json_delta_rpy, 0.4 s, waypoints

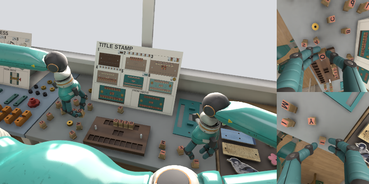R 346 -312 866, 0 0 -100, 50 -86 0, 27, tips 0 -23 146, 12 22 147, -12 22 147. L 405 174 903, 9 -11 -99, 95 -29 12, 12, tips 0 15 145, 12 -14 146, -12 -15 146. Base. Camera -77 -196 1451, 76 19 -63, 25 -97 1

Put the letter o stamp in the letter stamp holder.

{"right": {"position": {"x": 0.2, "y": 0.0, "z": -0.3}, "rotation": {"roll": 0.1, "pitch": 0.0, "yaw": 0.0}, "thumb": {"thumb_x": 0.0, "thumb_y": -0.1, "thumb_z": 0.0}, "index": {"index_x": 0.0, "index_y": 0.1, "index_z": -0.1}, "middle": {"middle_x": 0.0, "middle_y": 0.1, "middle_z": -0.1}}, "left": {"position": {"x": 24.4, "y": -95.9, "z": -11.5}, "rotation": {"roll": -5.7, "pitch": -4.3, "yaw": -0.2}, "grip": 0.00, "thumb": {"thumb_x": 0.0, "thumb_y": -3.3, "thumb_z": -0.7}, "index": {"index_x": 0.0, "index_y": 1.4, "index_z": 0.5}, "middle": {"middle_x": 0.0, "middle_y": 4.4, "middle_z": -1.4}}, "base": {"forward": -0.1, "left": 0.2, "turn_left": 0.0}}
